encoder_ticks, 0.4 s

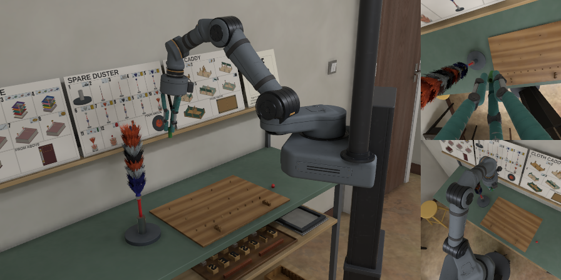R joints -38 55 36 79 -11 69 134, 628 -7 400, 14 8 -99, 11 -99 -6, 15. Torso joints 988. Base. Camera -136 1270 888, 40 -85 -35, -91 -41 -4
1616,2678,2454,2952,1921,2832,3572,15,988,0,0,2048

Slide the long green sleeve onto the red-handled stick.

1684,2531,2405,2804,1816,3064,3602,13,988,0,0,2048
